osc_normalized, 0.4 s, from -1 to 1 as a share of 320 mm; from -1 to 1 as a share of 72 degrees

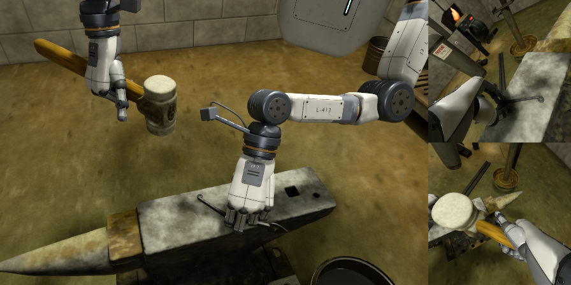R 478 -250 146, -39 36 -85, 89 -9 -45, 0, tips 64 97 78, 21 32 76, 5 29 63, -12 29 57, -27 33 62. L 532 12 15, 0 1 -100, -97 -24 0, 17, tips 15 -31 124, 23 -62 126, 6 -63 125, -10 -40 66, -21 -39 59. Camera 850 93 539, -64 -29 -71, -47 88 6

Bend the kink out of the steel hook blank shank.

[0.000, 0.000, 0.000, 0.000, 0.000, 0.000, 1.00, 0.000, 0.000, 0.000, 0.000, 0.000, 0.000, 0.000, 0.000, 0.000, 0.000, 0.000, 0.000, 0.000, 0.000, 0.000, -0.002, 0.002, -0.005, 0.000, 0.000, 0.000, 0.88, 0.000, -0.017, 0.000, 0.000, 0.019, 0.000, 0.000, 0.015, 0.000, 0.000, 0.000, 0.000, 0.000, 0.000, 0.000]
